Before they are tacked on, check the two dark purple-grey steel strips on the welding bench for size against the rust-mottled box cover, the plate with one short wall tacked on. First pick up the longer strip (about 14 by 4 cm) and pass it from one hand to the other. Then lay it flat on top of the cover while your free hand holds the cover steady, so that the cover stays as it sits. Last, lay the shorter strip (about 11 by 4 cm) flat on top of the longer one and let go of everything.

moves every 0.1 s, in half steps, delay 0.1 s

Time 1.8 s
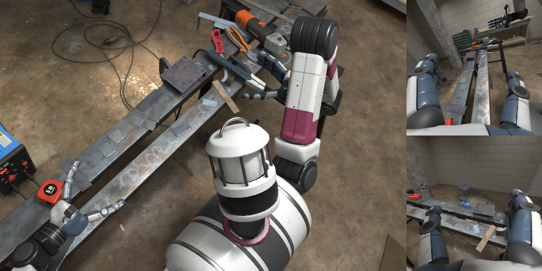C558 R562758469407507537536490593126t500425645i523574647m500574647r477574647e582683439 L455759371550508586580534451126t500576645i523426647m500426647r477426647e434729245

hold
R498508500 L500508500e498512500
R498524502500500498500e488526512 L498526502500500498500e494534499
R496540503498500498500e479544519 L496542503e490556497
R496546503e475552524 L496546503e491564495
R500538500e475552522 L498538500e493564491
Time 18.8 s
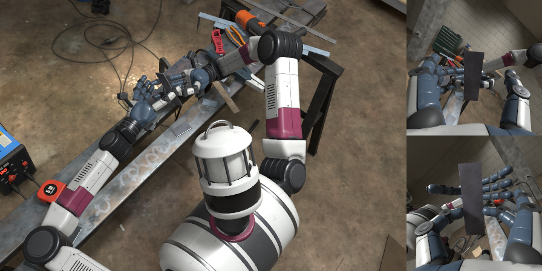C558 R498769457430478432434555551031t500473629i523579645m500522631r477578645e572718462 L491760455550488586569446452126t500572646i523427647m500427647r477428647e428776334

hold
hold
hold
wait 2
R503500506 L500502498500498502500
R508500517 L502508498501498504500
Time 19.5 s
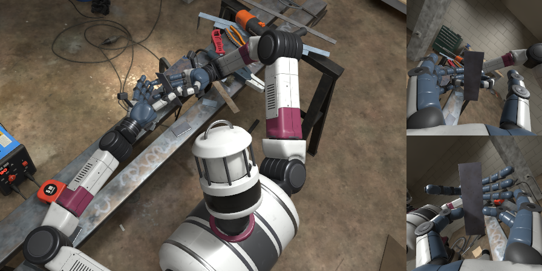C558 R498769457430478432434555551031t500473629i523579645m500522631r477578645e572718462 L491760455550488586569446452126t500576645i523426647m500426646r477426646e428776334

R513502533502500498500 L504514499499496506500
R516502544506498497500 L508518503497494510500
R517500546513498494500 L513518504498494514500
R514500544523498489500 L515520508500496516500
R510500541530498486500t500507497i500499500m500489495e499484492 L516522512500498516500
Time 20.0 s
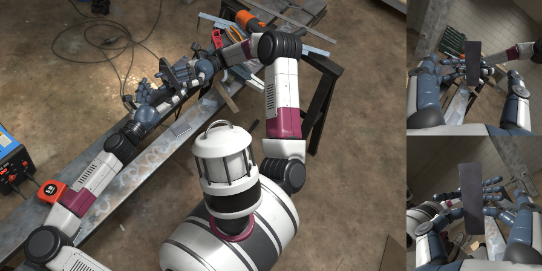C558 R502770467430486430435554554031t500473629i523579645m500522631r477578645e572719463 L493764455547493588576452456126t500576645i523426647m500426646r477426646e428777334

R508500541532496485500t500506498m500490496 L516524514498500516500
R510500541532496485500 L518522516500502516500
R508500541532496485500 L518522516500504516500
R506502542532494485500t500506497 L516520516500506516500
R506506542532494485500 L516520516500506516500
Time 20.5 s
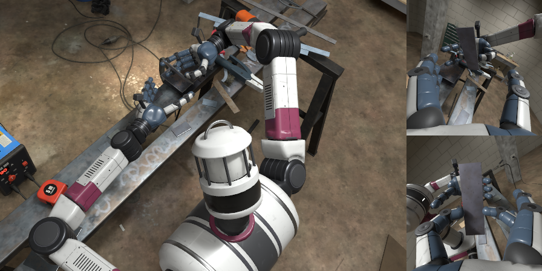C558 R505771478433517428440545566031t500473629i523578645m500522631r477578645e569715460 L498771459549499587581464454126t500576645i523426647m500426646r477426646e430774339

R504508542532494485500t500507497m500488495 L515520518502506516500
R504506540532492485500t500506497m500491496 L514520516502508514500
R502508540532492485500t500507497m500489496 L514520516502508514500
R502510540532492485500t500508496m500487494e479502497 L514520516502508514500
R502512540533490487500t500509496m500486494 L514518516502508514500
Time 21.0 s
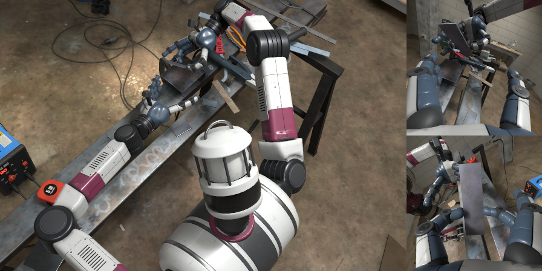C558 R506774489442547433440532574031t500473629i523578645m500522631r477578645e562714459 L502776464555505584582476448126t500576645i523426647m500426646r477426646e433769344

R501514538533490487500t500506497i500499501m500491496r500499500 L512518514502508514500
R499518538533490487500m500490496e460506492 L512518514502510514500
R499518538533490487500m500491496e456506490 L510518515504510514500
R499522536533488489500m500490496e467506493 L512520514504510514500
R499524535533488489500t500507497i500501499m500488495r500501500e468504490 L512518514504508514500
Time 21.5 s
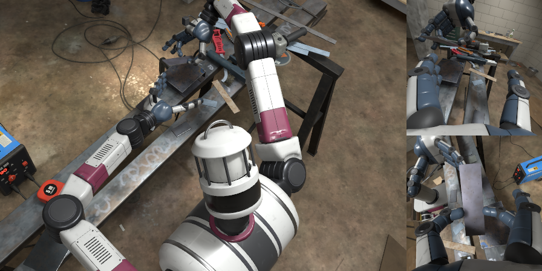C558 R507779500455571446436517575031t500473629i523577646m500522631r477577645e553716458 L506781468561509579579488440126t500576645i523426647m500426646r477426646e437765350

R499528533533488491500t500506497m500490495e464502487 L512522516502508512500
R497528533533486491500e465498485 L511526521
R498532531533486493500e465502485 L515532522501502504500
R500534528533486493500m500491496e463498479 L518534524
R502540526530488496500t500507497m500489495e469500484 L515532522
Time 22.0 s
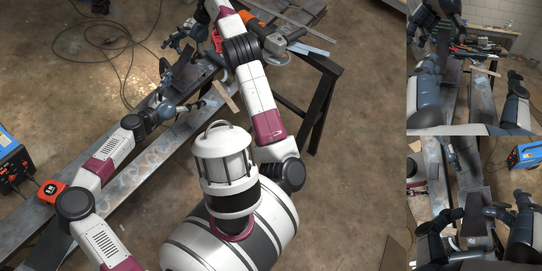C558 R507787509467588465428500569031t500473629i523578645m500522631r477578645e545717455 L510788473564513576577495436126t500576645i523426647m500426646r477426646e443765355

R499540522520492497500t500508496m500487494 L513528518
R501538518512496498500t500507497m500489495 L510522515
R502530514t500506497i500499501m500491496 L504516512
R501520508t500506498m500491496 L503508504
Rt500505499m500495499
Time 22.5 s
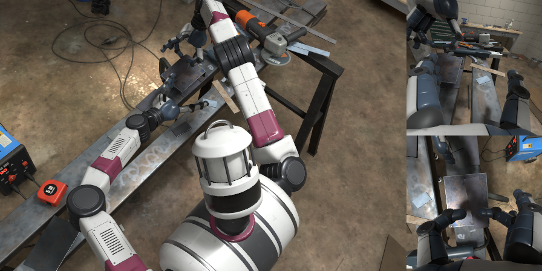C558 R507797514471592475424493564018t500478627i523578645m500514627r477578645e540720454 L512794477564513576577495436126t500576645i523426647m500426646r477426646e449770359

Rt500500502i500525484m500501503r500525484
Rt500502502m500499504
Rt500504501m500499503
Rt500505500m500496501
Rt500506500m500495500
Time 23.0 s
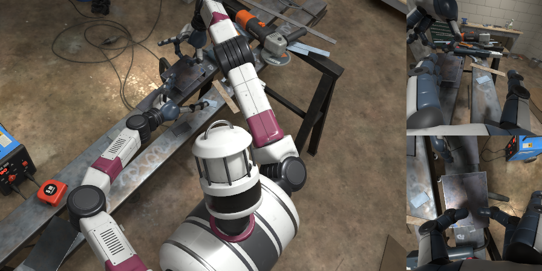C558 R507797515471592475424493565012t500482629i523601631m500512631r477601631e540721454 L512795477564513576577495436126t500576645i523426647m500426646r477426646e449771359

Rt500505500m500495500
Rt500504500m500495500
Rt500504500m500496500
Rt500501500m500503500
R498502500500498500500t500491500m500514500 L503502508
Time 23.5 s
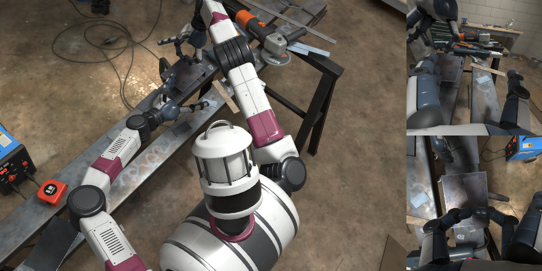C558 R507797515471592475424493565000t500488629i523602629m500505631r477602630e540721454 L512795477564513576577495436126t500576645i523426647m500426646r477426646e449771359

R496506501500496500500t500482501m500523500 L506504515502500500500
R496508503500494500500t500482500m500521500 L509508521
R496508501500492500500 L509510523502500498500
R496508501500492500500 L507512519
R496508501500492500500 L506514513502500500500
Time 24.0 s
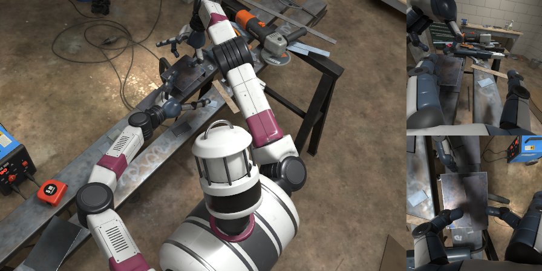C558 R506799515472592474421493561040t500471629i523602629m500529631r477602630e539723455 L514796481564511576576495436126t500576645i523426647m500426646r477426646e453773362

R496508501500494500500 L503514508502498500500
R494508501500494500500 L503510504
R494506501500492500500 L500508502
R496508501500492500500 L500508500498500500500
R498506500 L500508500
